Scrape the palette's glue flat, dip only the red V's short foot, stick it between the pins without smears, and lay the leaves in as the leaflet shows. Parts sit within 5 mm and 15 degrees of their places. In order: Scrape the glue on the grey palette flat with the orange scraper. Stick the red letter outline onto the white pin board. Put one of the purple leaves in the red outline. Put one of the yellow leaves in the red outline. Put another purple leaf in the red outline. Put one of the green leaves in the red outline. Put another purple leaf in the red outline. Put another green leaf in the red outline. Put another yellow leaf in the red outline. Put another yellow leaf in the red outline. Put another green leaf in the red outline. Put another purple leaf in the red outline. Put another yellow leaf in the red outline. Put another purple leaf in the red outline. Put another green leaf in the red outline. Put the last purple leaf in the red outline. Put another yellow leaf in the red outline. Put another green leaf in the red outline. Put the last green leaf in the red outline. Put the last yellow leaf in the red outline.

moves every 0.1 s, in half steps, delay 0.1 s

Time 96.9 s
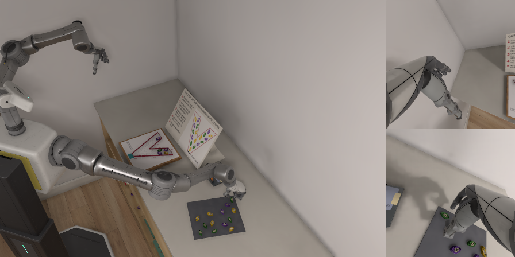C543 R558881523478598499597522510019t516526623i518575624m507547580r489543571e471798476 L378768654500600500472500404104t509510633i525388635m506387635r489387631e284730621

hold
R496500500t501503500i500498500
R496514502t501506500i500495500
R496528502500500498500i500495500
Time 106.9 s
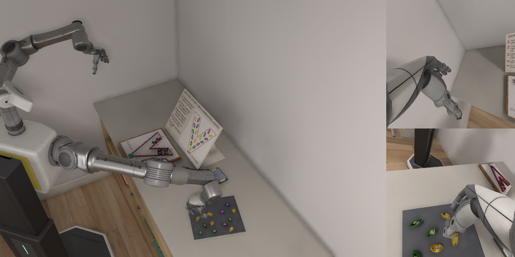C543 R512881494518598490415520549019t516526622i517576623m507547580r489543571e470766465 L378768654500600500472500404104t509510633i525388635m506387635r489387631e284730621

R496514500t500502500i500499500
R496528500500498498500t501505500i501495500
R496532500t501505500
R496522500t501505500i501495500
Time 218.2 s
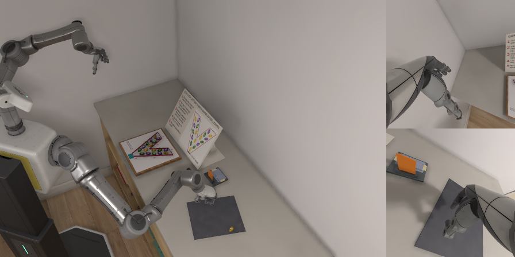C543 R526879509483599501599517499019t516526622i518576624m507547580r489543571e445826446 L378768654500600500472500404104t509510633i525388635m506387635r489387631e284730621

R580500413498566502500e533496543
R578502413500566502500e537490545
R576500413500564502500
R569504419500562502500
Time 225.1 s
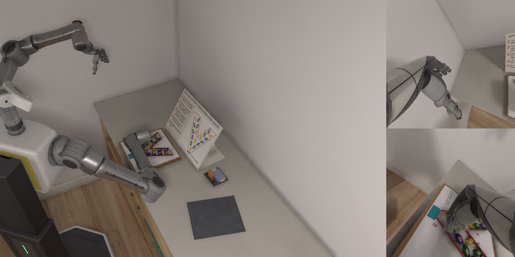C543 R422877601499600500452500588001t517537622i519562624m507548574r489544566e459831496 L378768654500600500472500404104t509510633i525388635m506387635r489387631e284730621

R496504498
R496510496
R496516496502500500500
R498518498
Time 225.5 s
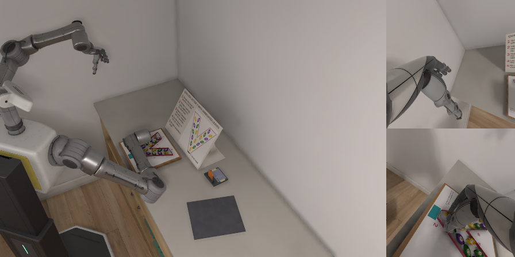C543 R422879601499600500452500588001t518537622i519562624m507548574r489544566e458832495 L378768654500600500472500404104t509510633i525388635m506387635r489387631e284730621

R498514498
R498508500
hold
hold
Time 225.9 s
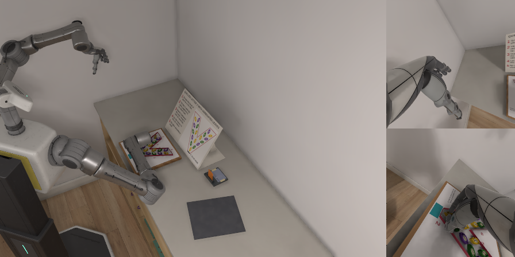C543 R422882601499600501452499588001t518537622i519562624m507548574r489544566e457833495 L378768654500600500472500404104t509510633i525388635m506387635r489387631e284730621

R498498498
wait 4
R498496498
hold
hold
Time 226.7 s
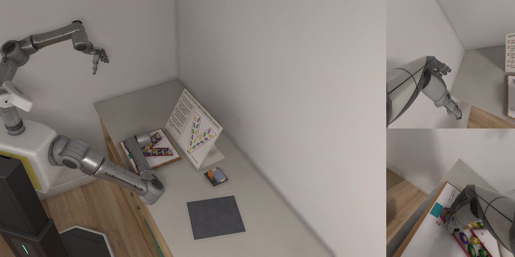C543 R422882601499600501452499588001t517537622i519562624m507548574r489544566e457833494 L378768654500600500472500404104t509510633i525388635m506387635r489387631e284730621

hold
Rt500502499i500499499
R496494498t500499500i500499500
R496490498i500501500
R498486498t500499500
R498478500t500499500i500502500
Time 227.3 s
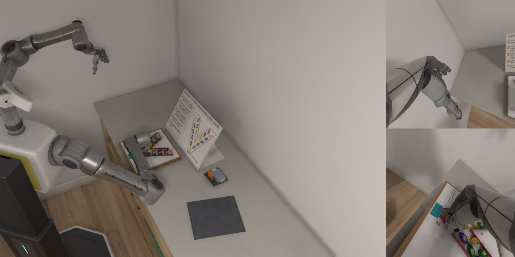C543 R421881601499600501452499588003t517536622i519563624m507548574r489544566e457833494 L378768654500600500472500404104t509510633i525388635m506387635r489387631e284730621

R500470498500498500500t500498500i500503500m500500501r500500501
R512466496498496502500t499495500i499506500m500500502r500499503
R528466493494492504500t499492500i499509499r500499504
R550464487492490506500t499491500i499509499m500500502r500500504
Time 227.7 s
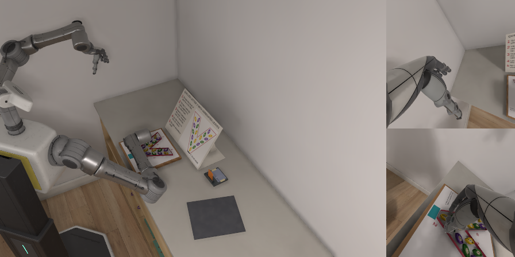C543 R423875600498600500450499587008t517533622i518568624m507548575r490544568e461827495 L378768654500600500472500404104t509510633i525388635m506387635r489387631e284730621

R568460481492490506500t499494500m500500502
R578456475494492504500m500499504
R580450473r500500501e526442480
R578446473500500500500
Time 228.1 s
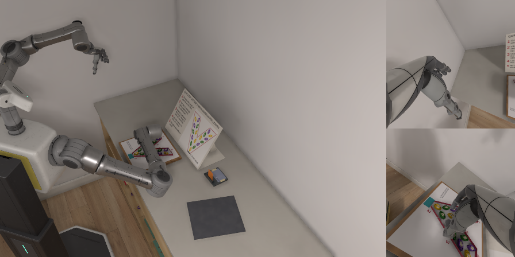C543 R438867597496600495445502583019t516526622i518575623m507547579r489544571e469813492 L378768654500600500472500404104t509510633i525388635m506387635r489387631e284730621

R572444473502504498500
R569444473504508496500
R560448475506510494500
R546462479504508494500
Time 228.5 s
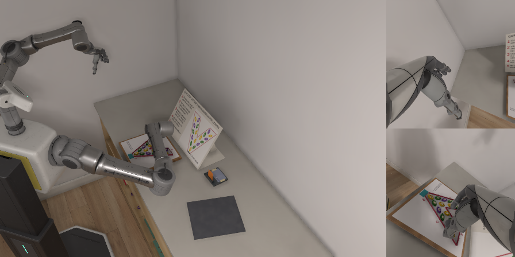C543 R454856592497600498448500585019t516526622i518575623m507547580r489544571e472802484 L378768654500600500472500404104t509510633i525388635m506387635r489387631e284730621

R532478485504508496500
R516490492
hold
hold
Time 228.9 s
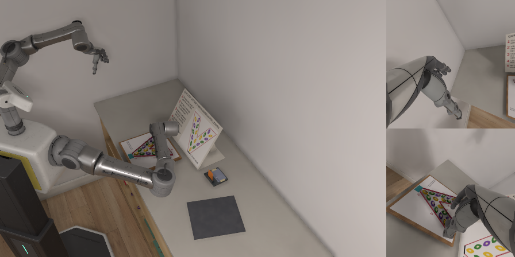C543 R460852589499600501452499588019t516526622i518575623m507547580r489544571e472799481 L378768654500600500472500404104t509510633i525388635m506387635r489387631e284730621

hold
hold
hold
hold
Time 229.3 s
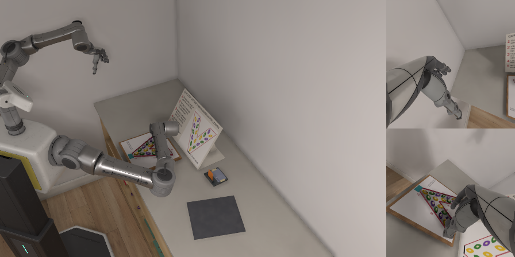C543 R460852589499600501452499588019t516526622i518575623m507547580r489544571e472799481 L378768654500600500472500404104t509510633i525388635m506387635r489387631e284730621

hold
hold
hold
hold
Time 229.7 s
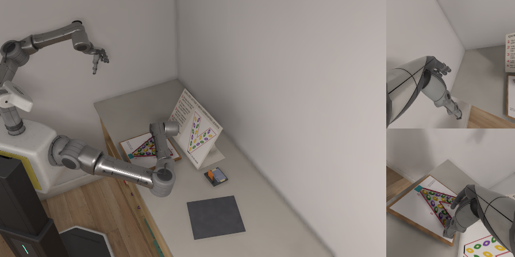C543 R460852589499600501452499588019t516526622i518575623m507547580r489544571e472799481 L378768654500600500472500404104t509510633i525388635m506387635r489387631e284730621

done
